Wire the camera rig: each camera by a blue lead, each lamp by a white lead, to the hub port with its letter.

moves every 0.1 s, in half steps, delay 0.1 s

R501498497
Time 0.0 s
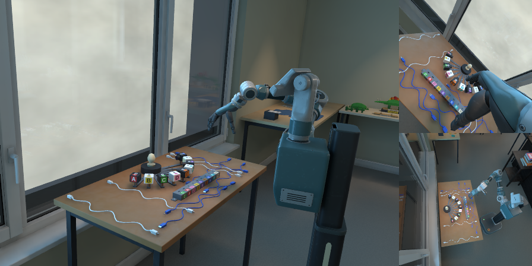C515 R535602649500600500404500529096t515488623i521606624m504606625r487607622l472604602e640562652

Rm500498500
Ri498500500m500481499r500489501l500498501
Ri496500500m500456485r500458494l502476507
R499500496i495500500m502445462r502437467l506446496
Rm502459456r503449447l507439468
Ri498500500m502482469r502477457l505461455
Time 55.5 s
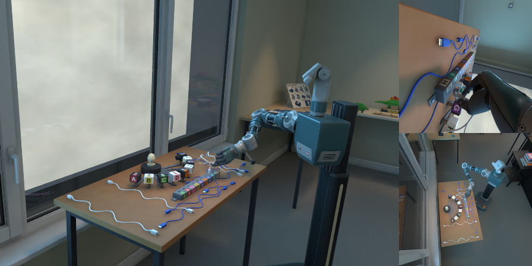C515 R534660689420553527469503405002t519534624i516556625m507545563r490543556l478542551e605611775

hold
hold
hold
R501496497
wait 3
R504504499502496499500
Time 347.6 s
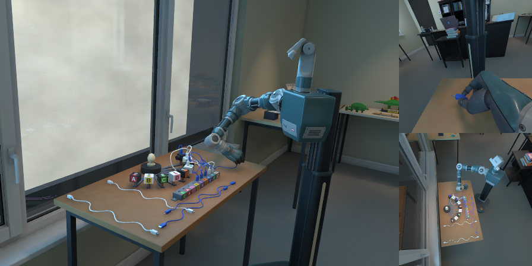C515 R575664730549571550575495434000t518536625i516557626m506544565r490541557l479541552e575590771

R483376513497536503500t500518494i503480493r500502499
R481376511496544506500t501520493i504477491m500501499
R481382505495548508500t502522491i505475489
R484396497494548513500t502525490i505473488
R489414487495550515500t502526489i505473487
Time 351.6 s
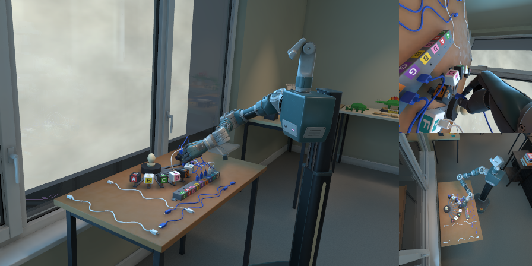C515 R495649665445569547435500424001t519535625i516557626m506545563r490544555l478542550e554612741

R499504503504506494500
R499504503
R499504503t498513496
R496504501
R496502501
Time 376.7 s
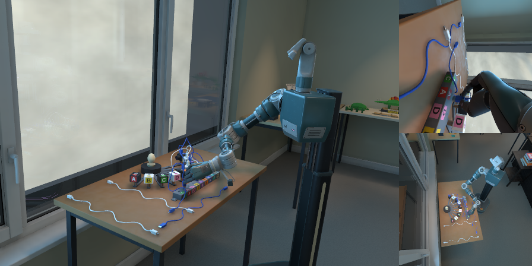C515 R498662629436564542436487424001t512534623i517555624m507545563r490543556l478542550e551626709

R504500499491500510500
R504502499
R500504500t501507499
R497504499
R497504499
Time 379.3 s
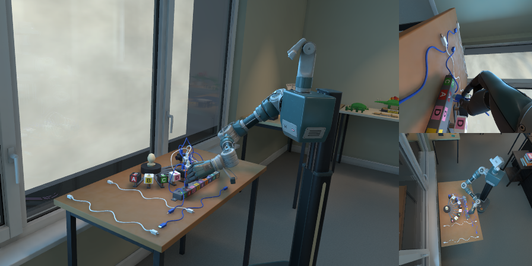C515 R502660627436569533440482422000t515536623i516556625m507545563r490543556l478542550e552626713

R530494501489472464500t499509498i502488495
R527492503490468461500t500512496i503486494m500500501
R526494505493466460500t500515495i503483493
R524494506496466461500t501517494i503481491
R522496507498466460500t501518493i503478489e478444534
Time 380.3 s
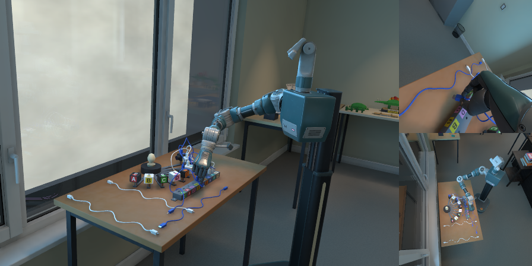C515 R517659630489599501486500401000t514537623i516556625m507545563r490543556l478542550e545606732

R524508519500472460500
R524510519502472459500t500514495i504477489
R524512519502470461500t499512496i503479490m500500499
R522512519504470460500t499504499i502487495
R521514522507468461500i501488495
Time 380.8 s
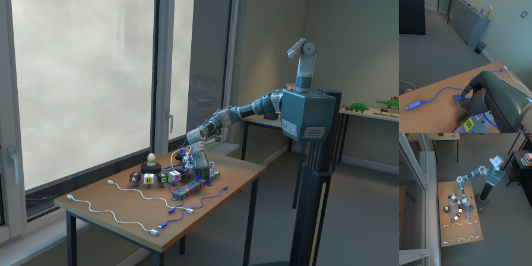C515 R523662636524597504512501401000t514536623i517555625m507545563r490543556l478542550e544606729

R520516520510468464500t501507498
R520520520511468466500t502512496i502486493
R518528519512466468500t502515495i503484492
R518534519515464471500t501508498i501490496
R516534515514468475500t501509497i500489495
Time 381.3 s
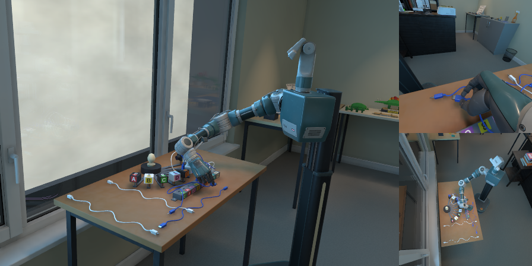C515 R528667643550584522541500409000t513535624i519554625m507545562r490543556l478542550e541610714

R514530514512474481500t502511497i499487494
R511522511510480488500t502509498i501488495
R507512508506488493500t501507498i500489496
R505504502503494497500
hold
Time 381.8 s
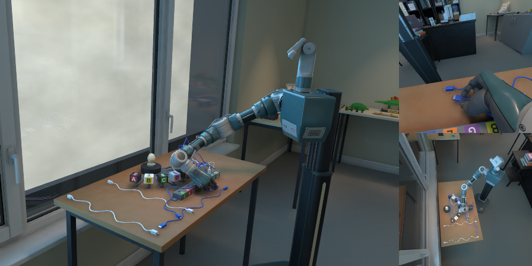C515 R531673647556572541559500420001t514534624i517555625m507545562r490543556l478542550e540612699

hold
R502500499501500502500
hold
Rt500511497i502487494m500500501
Rt500509497i502489495
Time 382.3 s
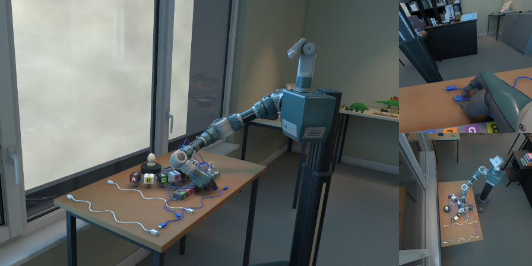C515 R531673647555572542560500420001t514534624i516555625m507545562r490543556l478542550e540612698

R502502499t500503499i501496499m500501500
R502504499t500499500i500501500m500500499
Rt500498500i500501500
Rt500498500i499503500
R504498499t500498500i499504500
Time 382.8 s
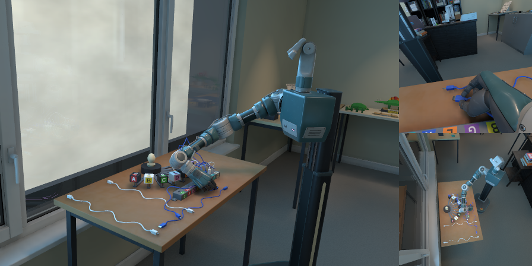C515 R531673647555572542560500420003t514532624i517555624m507545562r490543556l478542550e541612698

R501494497t500495500i498510501m500500502r500499501l500499501
R495484491505500496500t501490501i498517501m500499504r500499502l501497503
R486476486507502491500t501492500i499515500m500499508r500498506l500499504
R474472476i500507500m500499505r500499504l500499503
R469474473t501499500m499500506l500499506
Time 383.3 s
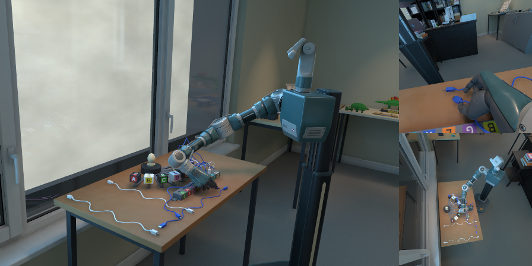C515 R529671646558569543560500420019t514524624i515570625m507544566r490541558l478540553e540611694

R480482480m499500505r500500502l501499504
Rl501500504
R503498501i500499500r500500502
Rm500500501r500500502
Rm500500501r500500502
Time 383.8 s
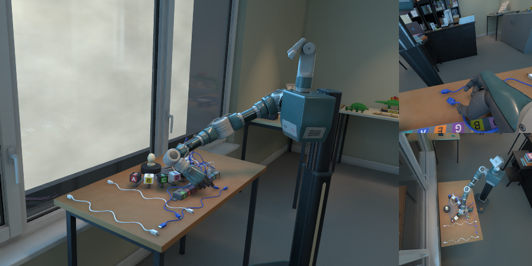C515 R524667642559568543560500420020t515522624i515572625m506543573r490541563l479539559e539608685

R508498505496504506500r500500502
R514498514492510514500r500500502e493502584
R519498523488514519500e496502610
R522500524485516523500e506502613
R523500521483520523500
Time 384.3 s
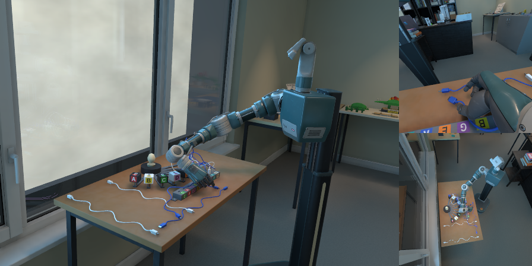C515 R526667644555575537555501416020t515523624i515572625m506543574r490541566l479539559e538609700

R520500520484520525500
R517502517482520526500
R516504515482520526500
R515504511483520523500
R512504508486516520500
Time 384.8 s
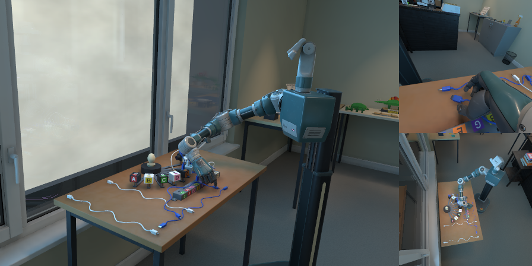C515 R530669649540590515539498408020t515523624i515572625m506543574r490541566l479539559e544609727

R506506504492510514500
R504508500
R501512497
R502514499
R504510499
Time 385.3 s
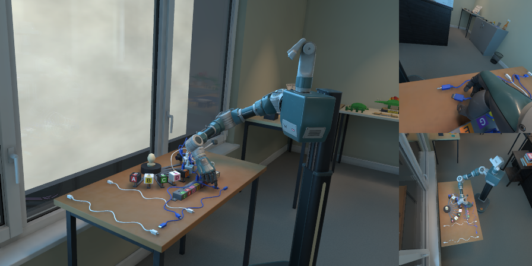C515 R531671650532595506532495405020t515523624i515572625m506543574r490541566l479539559e549610735

R504506499
R502502499
hold
hold
R501502497505496490500
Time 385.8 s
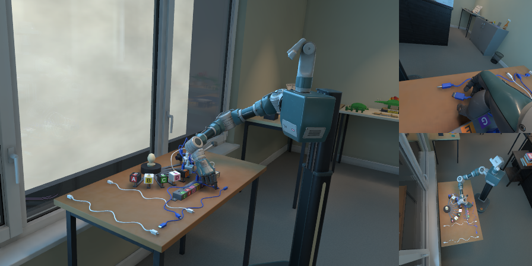C515 R531672650532594506532495406020t515523624i515572625m506543574r490541566l479539559e549611734

R500504496509494478500
R500504494509492473500
R500504494509492473500
R500506496512492474500
R500506496512492474500
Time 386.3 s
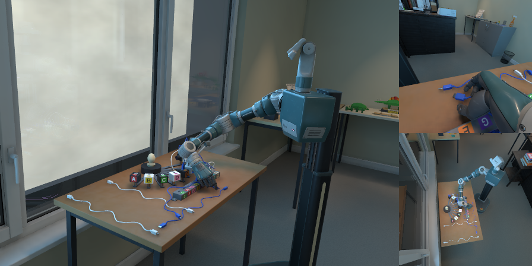C515 R531673649550585515537495407020t515523624i515572625m506543574r490541566l479539559e546613725

R500506496512492474500
R502506495510492475500
R503506497507494485500
R504508499502498495500e494498479
hold
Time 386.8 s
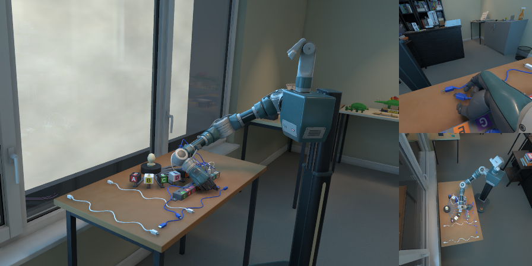C515 R531674649564573525542495409020t516522624i515572625m506543574r490541566l479539559e543615711

Rt498500500
Rt497499500
hold
R504504500499500503500t496499500
R504502500496502508500
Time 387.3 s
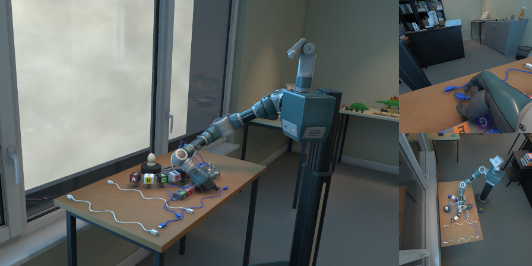C515 R531675649563573525542495409020t517523624i515572625m506543574r490541566l479539559e542614710

R505500502493506515500t495499500
R507500502491506521500t494499500
R507500502489506523500t494499500
R507500502489508523500
R504500500491508521500t494499500
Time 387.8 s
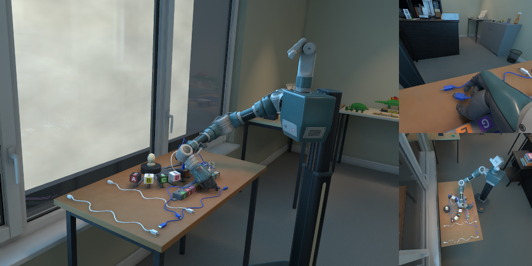C515 R532674649553583518539495408020t517523624i515572625m506543574r490541566l479539559e544613719

R504500500494504513500t494499500
R502502499t494499500
Rt494499499
hold
Rt497502500i500498500
Rt499503500i500496500
Rt500504500i500496500
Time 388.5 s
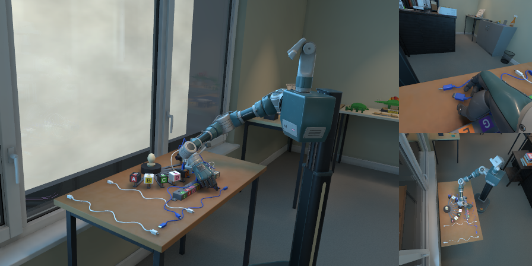C515 R532674649547587514537495407020t515523624i515571625m506543574r490541566l479539559e546612725

Rt500504500i500496500
Rt499504500i500496500
Rt499504500i500495500
Rt498504500i500495500
Rt498504500i500495500
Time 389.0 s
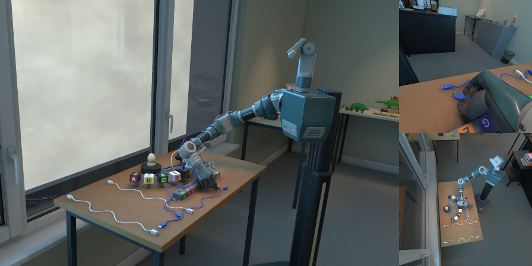C515 R532674649547587514537495407013t517526624i516565625m506543574r490541566l479539559e546612725

Rt498505500i500495500
Rt498505500i500495500
Rt498505500i500495500
Rt498502499i500498499
Rt499511496i502490496m500500499r500500499l500500499
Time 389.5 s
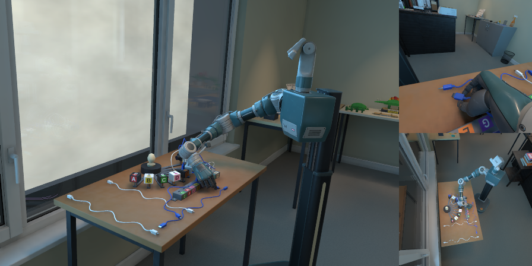C515 R532674649547587514537495407007t517530625i516559626m506543574r490541566l479539559e546612725

Rt500521493i503482492m500500497r500500497l500500497
Rt501527490i504476490l501500497
R504504499m500500497r500500497
R504506499m500500497r500500497l501501498
R504508499i503476489m500500497l501500498
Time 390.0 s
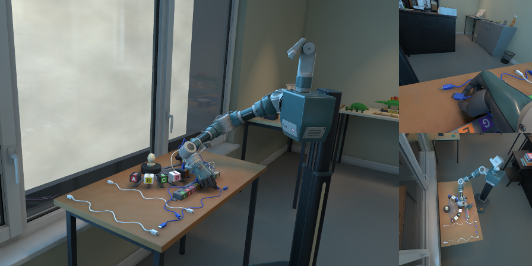C515 R532674649547587514537495407004t517532624i518558626m506543571r490540563l479539557e546612725

Rt501524491i502476488m500500497r500500497l500500498
Rm500500497l500500498
Rm500500497r500501497l500500498
hold
Rm500500497r500501498l500501498
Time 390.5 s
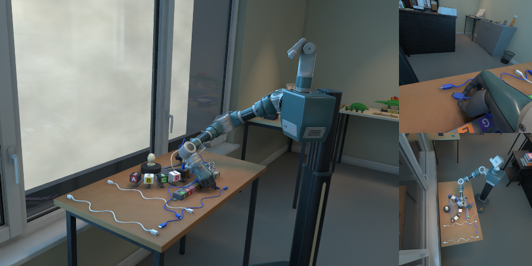C515 R532674649547587514537495407004t518532624i516557625m506544566r490540559l479540553e546612724

hold
hold
R506484500t499524490m500501499r500501499l500501499
R506460500499500503500
R502426499495502510500t500521492i504479491m500501499e494464536
R501404502494502517500t500514496i502487495r499501499
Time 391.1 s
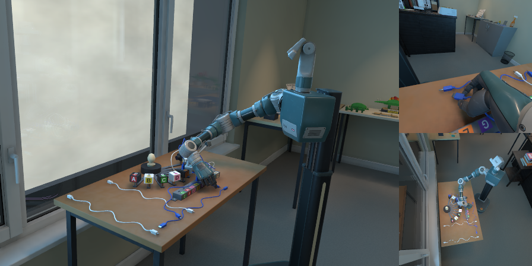C515 R532671649546588514537495407004t517532624i516558625m506545563r490542556l478541551e545611726

R498388505490504529500t500511497i502490496
R496384508487506539500
R496394508485508544500
R499410503485508544500
R500430496485510546500
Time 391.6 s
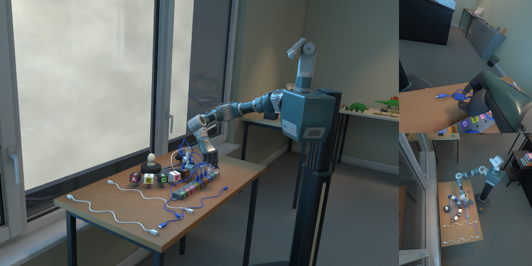C515 R530644651520598503534496406006t516531624i516558625m506545563r490543556l478542551e547598742

R503448490487512545500e523468545
R505464485490514547500
R504478482490516547500
R498492477489520545500t502512497
R488500474491522544500
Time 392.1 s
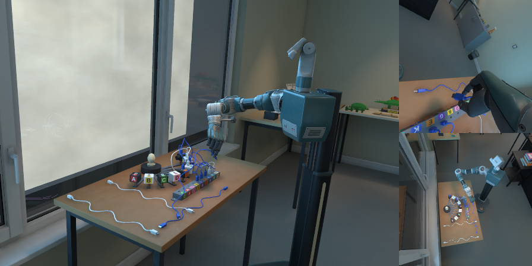C515 R529631648478597492524498403006t516531624i516558625m506545563r490543556l478542551e552591752

R473502474495524544500
R458504473497528544500t502513496i502488496
R440508476498532541500t502515495i502485495
R429514475501536538500t502518494i502483493
R423528471504540533500t502520493i503480492
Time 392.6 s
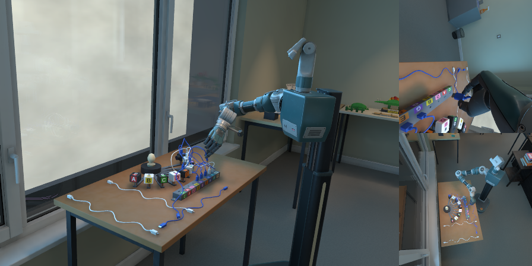C515 R518632641442581497502498400005t517532624i516558625m506545563r490543556l478542551e552599748

R422546463505544530500t502522492i504478491
R433570457505546526500t503524491i505476490
R449586455506546521500i504476489e499576396
R472588466506538515500
R488580479505530509500
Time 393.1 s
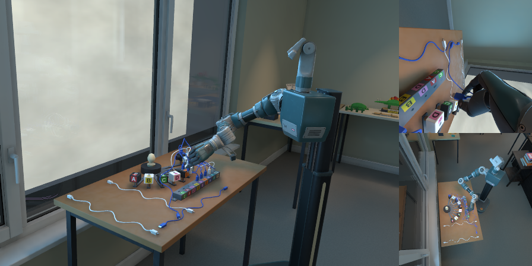C515 R499645633429565525464497407005t517532624i516558625m506545562r490543556l478542551e549617725

R497562493504518505500
R501542497
R502520499t502522492i503480491
Rt501514496i502487495
R501500497t501511497i502490497
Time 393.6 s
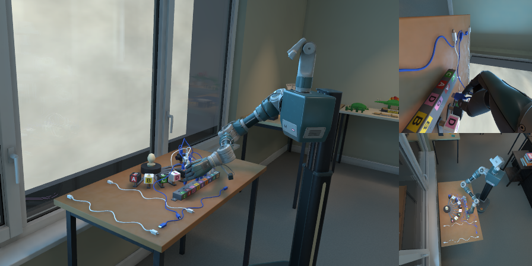C515 R497659630430562537451497413005t517532624i516558625m506545562r490543556l478542551e552625716

hold
hold
Ri501489496
hold
hold
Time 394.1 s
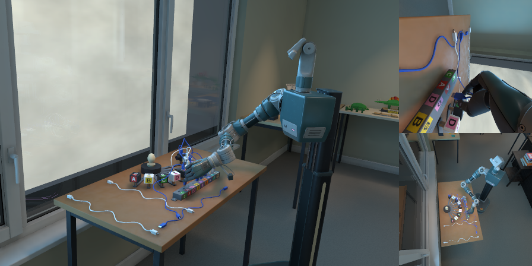C515 R497659630430562537452497413005t517532624i516559626m506545562r490543556l478542551e552625716

R502500499496504495500
R501504497492508490500
R500506496491510486500
R501504497491512486500
hold
